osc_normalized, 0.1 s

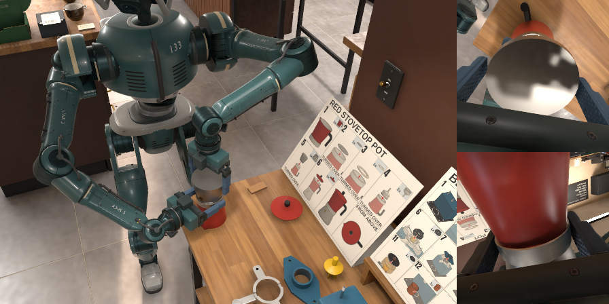R 390 67 89, -36 93 -5, -93 -36 0, 81. L 391 63 156, 0 0 -100, 87 49 0, 110. Base. Camera 1219 -190 1035, -70 26 -67, 35 94 0

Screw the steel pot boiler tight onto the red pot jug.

[0.000, 0.000, 0.000, 0.000, 0.000, 0.000, -0.29, -0.003, 0.001, -0.001, -0.003, -0.012, 0.314, -1.00, 0.000, 0.000, 0.000]
